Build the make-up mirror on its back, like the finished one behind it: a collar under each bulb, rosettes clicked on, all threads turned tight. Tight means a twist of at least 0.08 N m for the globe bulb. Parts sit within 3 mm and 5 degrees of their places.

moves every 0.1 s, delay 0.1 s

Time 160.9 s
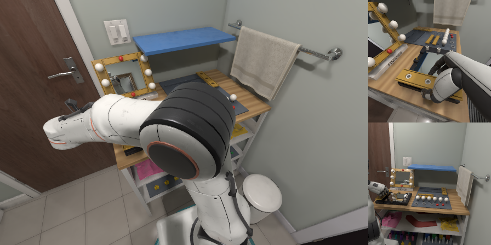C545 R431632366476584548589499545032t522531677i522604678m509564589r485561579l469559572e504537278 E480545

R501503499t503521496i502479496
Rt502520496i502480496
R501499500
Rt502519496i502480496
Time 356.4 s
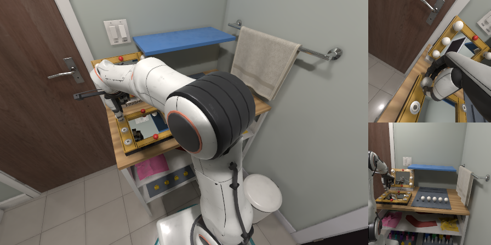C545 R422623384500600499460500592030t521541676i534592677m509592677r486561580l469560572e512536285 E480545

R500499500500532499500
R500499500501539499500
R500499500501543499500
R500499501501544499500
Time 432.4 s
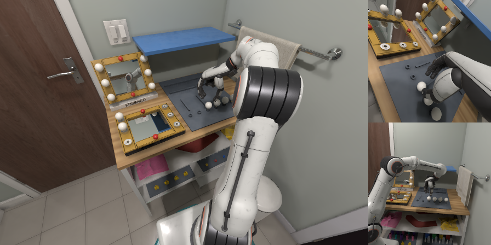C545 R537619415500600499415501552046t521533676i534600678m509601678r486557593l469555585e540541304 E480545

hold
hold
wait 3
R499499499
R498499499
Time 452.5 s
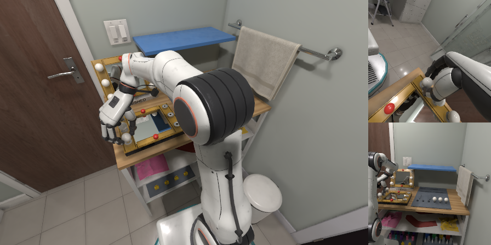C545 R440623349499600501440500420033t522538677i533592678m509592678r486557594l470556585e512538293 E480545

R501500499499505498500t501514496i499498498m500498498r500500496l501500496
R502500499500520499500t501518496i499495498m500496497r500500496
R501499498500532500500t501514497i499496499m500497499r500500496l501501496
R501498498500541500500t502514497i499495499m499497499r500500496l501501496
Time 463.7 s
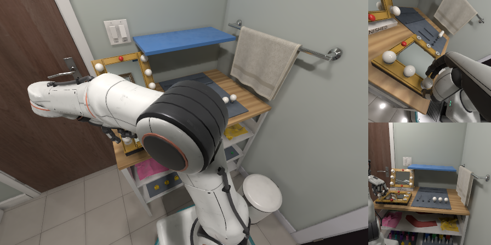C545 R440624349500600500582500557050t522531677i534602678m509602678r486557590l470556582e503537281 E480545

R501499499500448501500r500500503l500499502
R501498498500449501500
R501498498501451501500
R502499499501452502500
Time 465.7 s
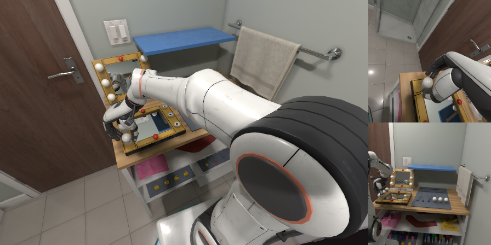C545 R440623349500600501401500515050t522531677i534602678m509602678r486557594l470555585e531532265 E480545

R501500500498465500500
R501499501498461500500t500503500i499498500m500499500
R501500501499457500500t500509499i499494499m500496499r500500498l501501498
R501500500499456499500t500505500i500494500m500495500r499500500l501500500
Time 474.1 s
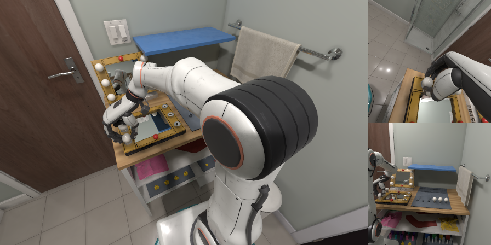C545 R440624349501600499400500495029t521540676i534590678m508590677r486557587l470557578e526532273 E480545

R501498499502531500500r500501496l500501497
R501499499501527500500
R501499500501525500500t503521494r499501496l500501497
R501499500501524500500
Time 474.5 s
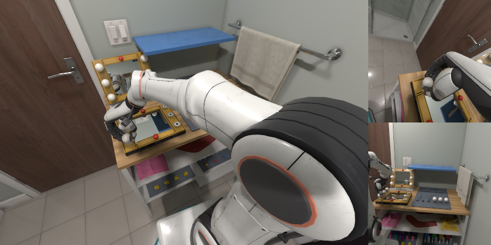C545 R440624349500600499407501537029t521540676i534591678m508590677r486558583l470558575e532532263 E480545

R501499500501523500500
R501499499501522500500r500502498l500501499
R501499499501520499500
R501499500501520499500
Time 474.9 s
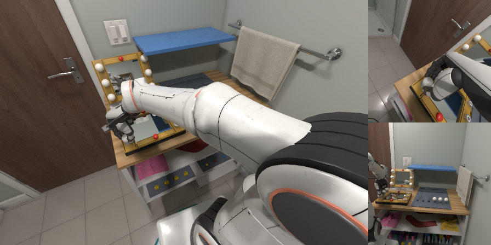C545 R440624349499600499422500563029t521540676i534591678m508590677r486559580l469560573e536532259 E480545

R501499500501520499500
R501499500501521499500
R501499500500522499500
R501499500500523499500r499502499
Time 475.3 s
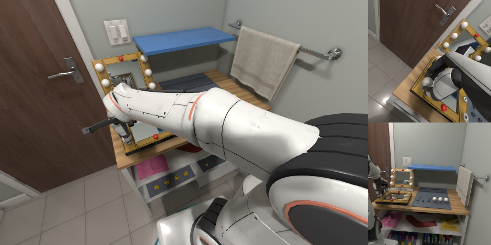C545 R440624349500600500450500586029t521540676i534591678m508590677r486560580l469560573e538532259 E480545

R501499500500524499500
R501499500500525499500
R502499500500532499500
R502499500500540499500
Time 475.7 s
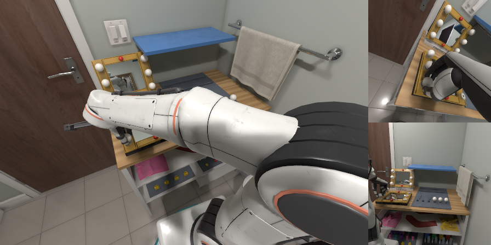C545 R440624349499600500489500599029t522540676i534591678m508590677r485561579l469560573e534532264 E480545

R501499501500545499500
R502499501500549499500
R502498501500551499500
R502498501499553499500
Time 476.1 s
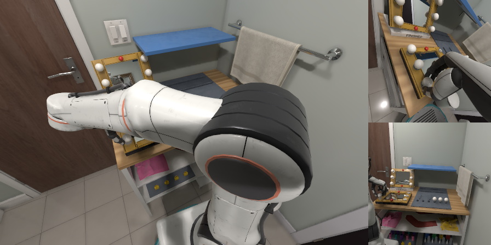C545 R441624349499600501559500581029t522540676i534590678m508589677r485561579l469560573e515533274 E480545

R502498501499548499500t500522494
R501498500499540499500
R502498500498527499500
R502498500498512500500t505521494m500490496
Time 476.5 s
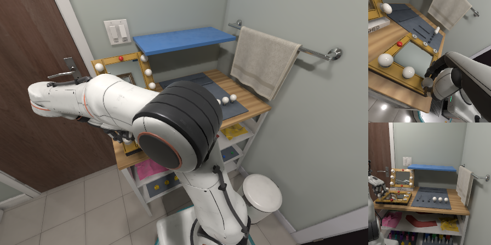C545 R441625349500600501594500534028t518540676i534589678m508590678r485561579l469560573e500539283 E480545

hold
hold
Rt507522494
Rt503511498i499495499m500495498
Rt499500500i500499500m500499500
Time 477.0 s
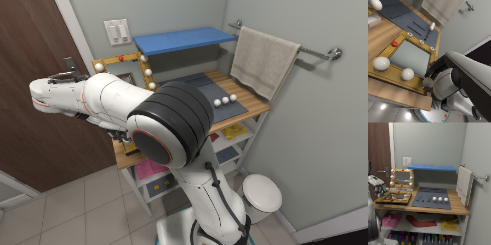C545 R441625349500600500595500532029t518540676i534589678m509590678r485561579l469560573e499539284 E480545

Rt500499500i500501500m500501500
Rt500499500i500502500m500502500
Rt500499500i500502500m500502500
Rt500498500i500503500m500503500
Rt501494500i500508500m500508500r500498505l501497503
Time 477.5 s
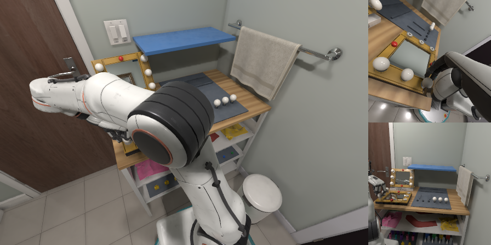C545 R441624349500600500595500532034t518537677i534592678m509592678r485561579l469560573e499539284 E480545

Rt502495500l500498504
Rt503498500r500497509l501497507
Rr500499506l501499504
R501493500i500501500m500501500r500500505
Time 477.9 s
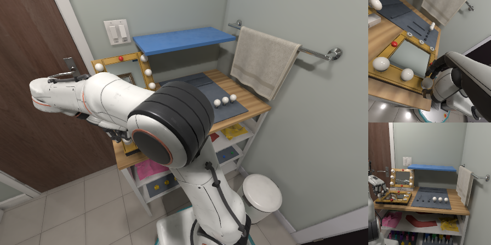C545 R441624349500600500595500532046t520532677i534599678m509600678r486558587l469556579e499539284 E480545

R501482500r500500503l501500502
R504474502500497501500r500500503
R508473507498492503500r500500503l500500502
R516475515496487504500r500500502l500500502
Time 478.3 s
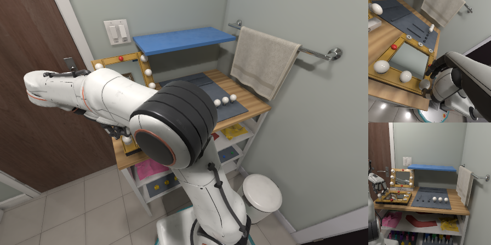C545 R441618349499600500594501534047t521532677i534600678m509601678r486558591l469556581e501538283 E480545

R526479523495484504500r500499502l501500502
R534482529496482504500l501500502
R539486533496482503500
R542490535496482502500l500499501
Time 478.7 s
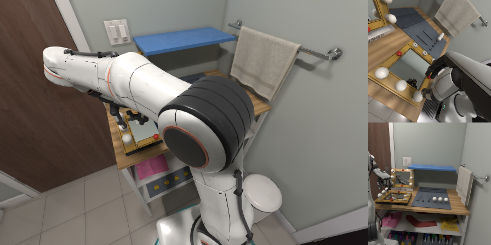C545 R451609359494599492584509554047t521532677i534600678m509601678r486557594l470556583e512535280 E480545

R545492536497482502500
R545494534498483502500
R546496533499484502500l501500500
R546497533500484502500
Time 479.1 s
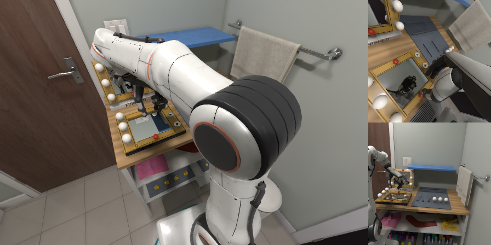C545 R472605375494598483563517576047t521532677i534600678m509601678r486557594l469555584e523533276 E480545

R548497532500483502500
R547499531501483502500
R548500531502483502500
R548501530502483502500
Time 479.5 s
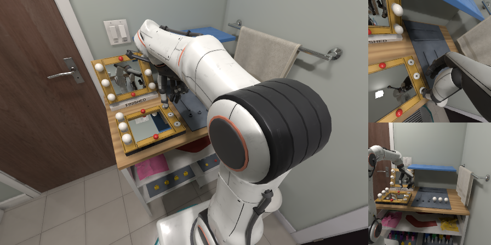C545 R489604388496598480543520588047t521532677i534600678m509601678r486557594l470555584e526532275 E480545

R548502528503484502500
R547503526504484501500
R546504525504485501500
R543505524504486501500
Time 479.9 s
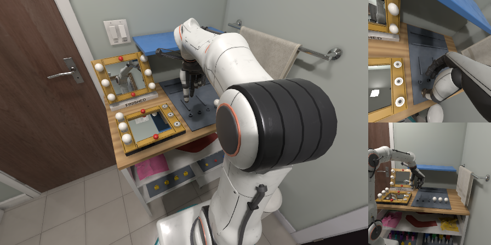C545 R510605400498598481518519596047t521532677i534600678m509601678r486557594l470555584e528533278 E480545

R542506522505486501500
R541508520505486501500
R539508519505487501500
R537510518506487501500
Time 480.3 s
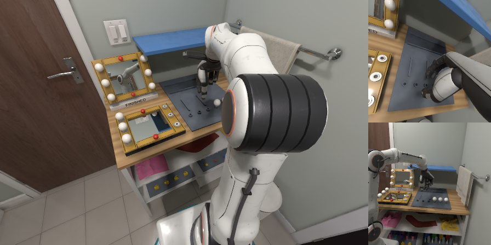C545 R531609411501599486493514599047t521532677i534600678m509601678r486557594l470555584e531534286 E480545

R535511516506487501500
R531512514506488501500
R527514511505489501500
R521514508505490501500
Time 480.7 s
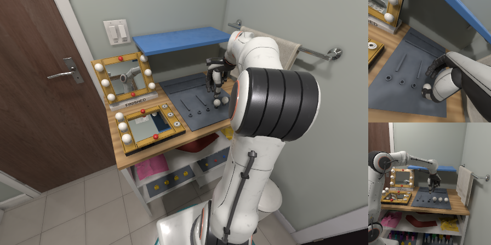C545 R545614419501600494473506596047t521532677i534600678m509601678r486557594l470555584e536536293 E480545

R514512505504492501500
R508509503503495501500
R504506501502497501500
R501503500501498500500
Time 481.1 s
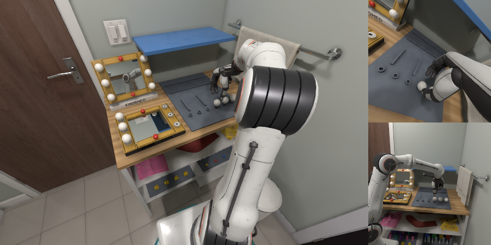C545 R551619422500600499464501593047t521532677i534600678m509601678r486557594l470555584e538537296 E480545

R500501499
hold
R500499499
hold
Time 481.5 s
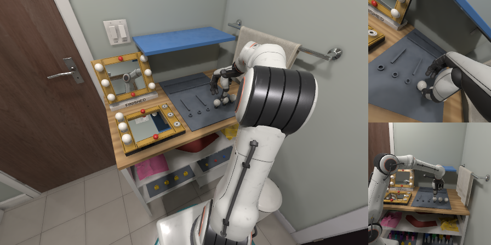C545 R551620422500600500462500592047t521532677i534600678m509601678r486557594l470555584e539538296 E480545

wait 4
R499499499
hold
hold
hold
R499510498
R499520498
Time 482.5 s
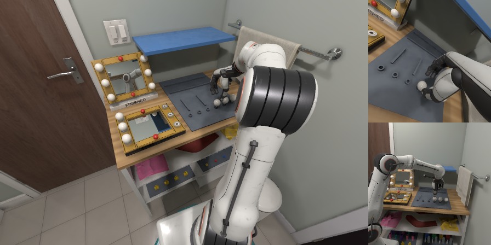C545 R551620422500600500462500592047t521532677i534600678m509601678r486557594l470555584e539537296 E480545

R499522498
R500515498
R500512498
R500509499
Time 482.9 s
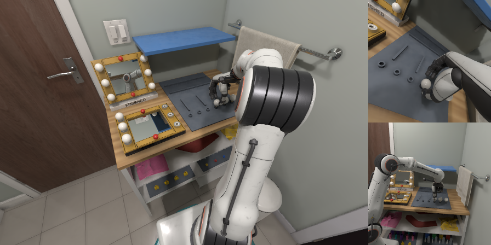C545 R550628421500600500462500592047t521532677i534600678m509601678r486557594l470555584e539538297 E480545

R500505499
hold
R500499499
Rt500503500i500497500m500497500
Rt500509500i500491500m500491500
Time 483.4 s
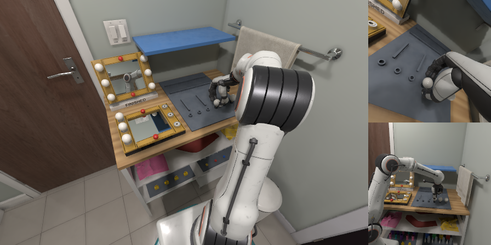C545 R551631421500600500462500592047t521533677i534600678m509601678r486557594l470555584e539538298 E480545

Rt500512500i500488500m500488500
Rt501504499i499498499m500498499
Rt501507498i499498499m500498498r500500497l500501497
Rt501513496i499496498m500496497r500500496l501500496
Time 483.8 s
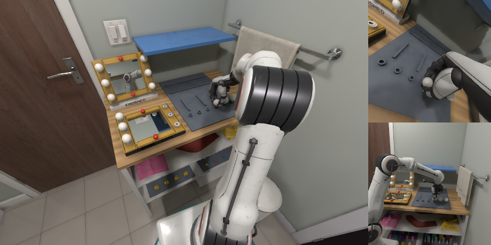C545 R551631421500600500462500592032t521539677i534593678m509594678r486557594l470555584e539538298 E480545

R500498499t501513497i499494499m500494498r500500496l501501496
R500492500i499493498m500493498r500500496l501501496
R499486500500499500500r500500496
R498485499500498500500t500512497r500501496l500501497
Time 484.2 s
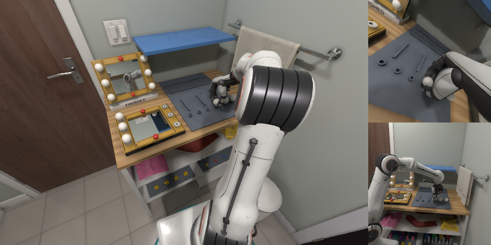C545 R551629421500600500462500592030t522542676i533592678m509593677r486557588l470557579e539538297 E480545

R497487499500496500500r500501496l500501497
R493489499500493500500
R489491499499490500500r500501496l500501497
R482491500499487500500
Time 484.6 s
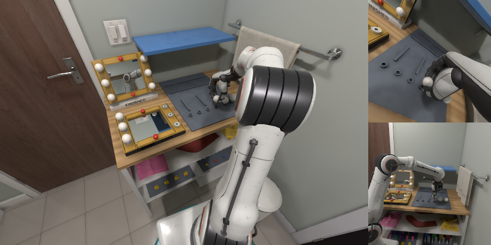C545 R548624421501600500454500589029t522542676i533592677m509593677r486558584l469558575e539538298 E480545

R475491500499484500500
R471491499499482500500r499502498l500501498
R468492498499482501500
R466493498499482501500
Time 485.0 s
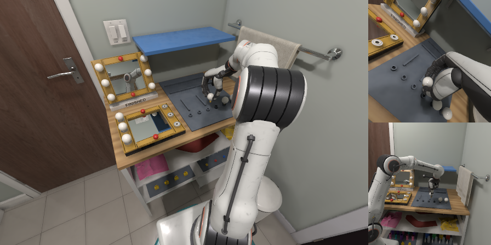C545 R539620421502600499436502577029t522542676i533592677m509593677r486559581l469559573e538539301 E480545

R466493498499481501500
R466494498498481501500
R465495498499481501500
R465495497499482501500
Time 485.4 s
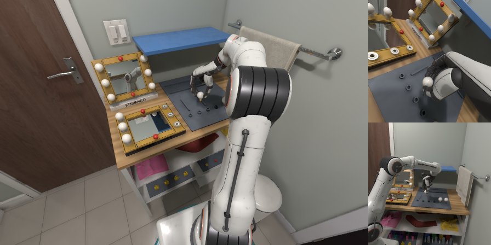C545 R522618421502600498415503553029t522542676i533592677m509593677r485560580l469560572e536543308 E480545

R466495496499482501500
R466495496499482502500
R466495496499482502500
R465495496500481501500
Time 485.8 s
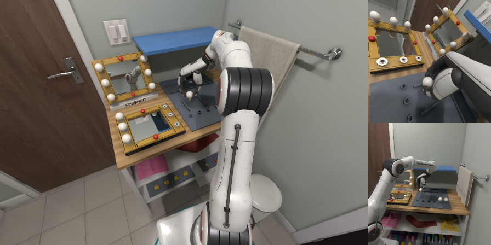C545 R507616419502600497404502527029t522542676i533592677m509593677r485560580l469560572e532547315 E480545

R465496495500481501500
R465496495500482502500
R465496495500482502500t499512497i500494499r500501499
R467497494500482501500
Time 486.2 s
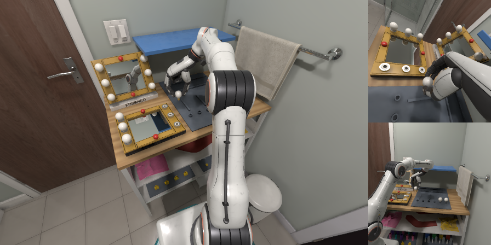C545 R493614418501600499400501502029t522542676i533592677m509593677r485560580l469560572e528550320 E480545

R467499494500482501500
R470500495500483501500
R475502496500485501500
R483503498500489501500
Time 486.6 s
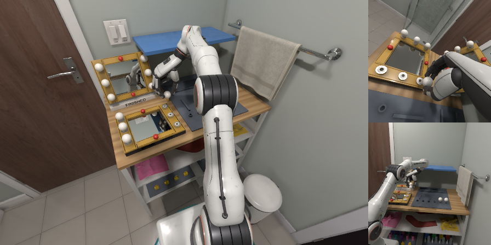C545 R477614416501600500404501471029t521542676i534592678m509593677r486561579l469560572e521559329 E480545

R489503499500492501500
R494503499500494501500
R497502499500496500500
R499501499
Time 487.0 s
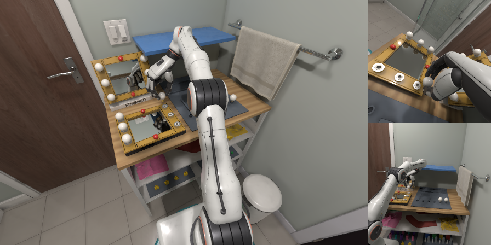C545 R473616415500600500408500460029t521542676i534592678m509593677r486561579l469560572e518563332 E480545

hold
hold
hold
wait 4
R504501495499500501500
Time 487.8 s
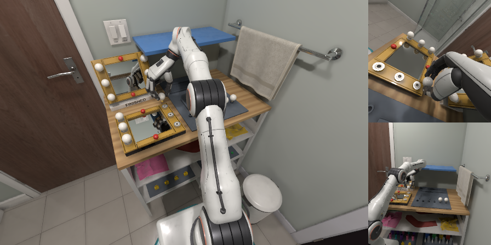C545 R473616415500600500409500460029t521542676i534592678m509593677r486561579l469560572e518563332 E480545

R508503492497500501500
R509504493497500500500
R506504495497500500500
R503505496497500500500
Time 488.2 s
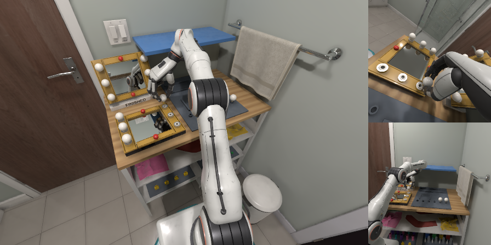C545 R475618413499600497409498460029t521542676i534592678m509593677r486561579l469560572e520561331 E480545

R502505498
R501504499499499500500t501512497
R501502499
R500502499
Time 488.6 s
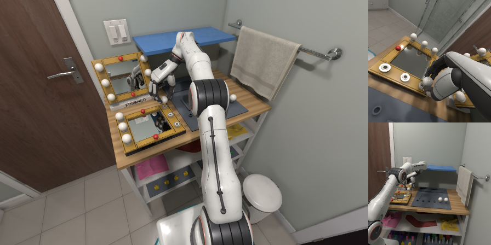C545 R476620412499600494409497459029t521542676i534592678m509593677r486561579l469560572e520562332 E480545

R500502499
R500502499
R501503499
R501503499
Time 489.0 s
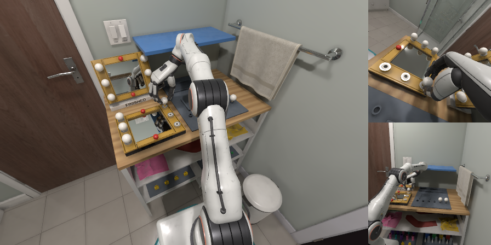C545 R476621412499600494409497459029t521542676i534592678m509593677r486561579l469560572e520563332 E480545

R500503499
hold
R500500499
hold
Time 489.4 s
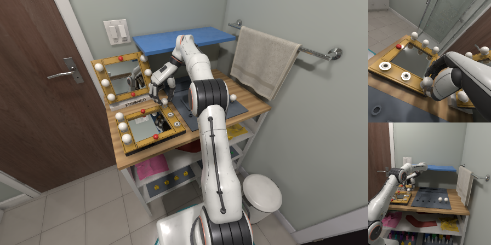C545 R476622412499600494409497459029t521542676i534592678m509593677r486561579l469560572e520562332 E480545

hold
R501500499500508500500
R501500499500516500500
R501500498500519501500
R501500499500519501500
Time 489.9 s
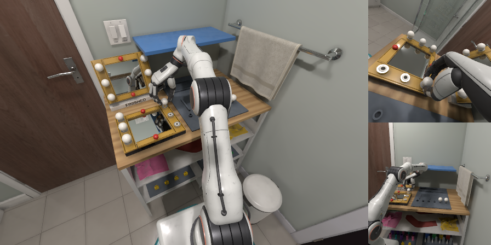C545 R476622412499600494405497470029t521541676i534591678m509593677r486561579l469560572e521559329 E480545

R501500499501519500500
R501500498501518500500
R501500498501518500500
R501500499501518500500
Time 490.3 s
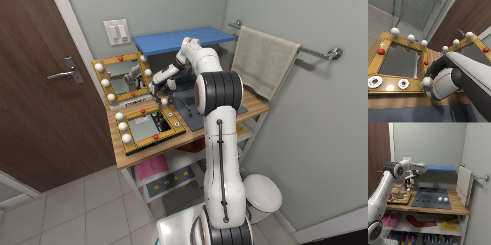C545 R476622412497600494400497501029t521542676i534591678m509593677r486561579l469560572e524549318 E480545

R501500499501518500500
R501500498501519500500
R501500498501519500500
R501500499501516500500t501509498i499496499m499496499
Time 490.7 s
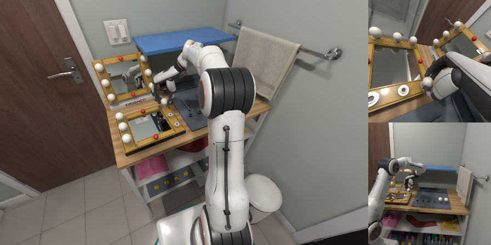C545 R476622412495600495404497529029t521542676i534591678m509593677r486561579l469560572e525542308 E480545

R501500499501510500500t501503500i500499500m500498500
Rt500499500i500501500m500501500
Rt500499500i500501500
Rt500498500i500502500m500502500
